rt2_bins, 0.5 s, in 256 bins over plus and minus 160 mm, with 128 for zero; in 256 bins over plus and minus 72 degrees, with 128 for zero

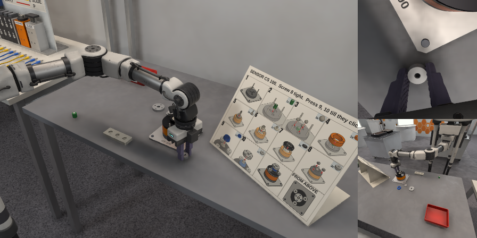R 583 -496 18, -1 0 -100, 97 -25 -1, 24. Base. Camera -76 -910 693, 69 46 -57, 55 -83 0

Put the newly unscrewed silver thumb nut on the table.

0 128 128 127 128 127 128 164 128 128 128
